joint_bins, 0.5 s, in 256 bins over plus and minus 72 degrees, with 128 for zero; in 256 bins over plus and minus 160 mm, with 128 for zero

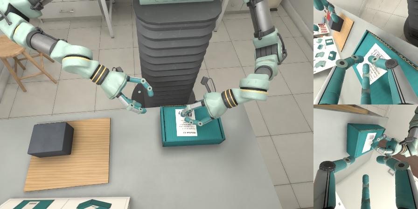R joints 54 69 -74 128 89 -34 -5, 427 -153 176, 35 74 -57, 24 52 82, 59, tips 0 -38 146, 33 19 146, -33 19 147. L joints 36 27 -42 103 104 -87 43, 456 4 103, 0 -76 -65, -87 32 -38, 13, tips 0 15 146, 12 -7 146, -13 -6 146. Torso joints 433. Base. Camera 708 -139 697, -46 5 -89, 10 100 1

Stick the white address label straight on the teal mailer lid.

128 128 128 128 128 128 128 107 128 128 128 128 128 128 128 128 128 123 126 129 124 124 130 122 21 128 127 128 128 128 128 129 128 128 128 128 128 128
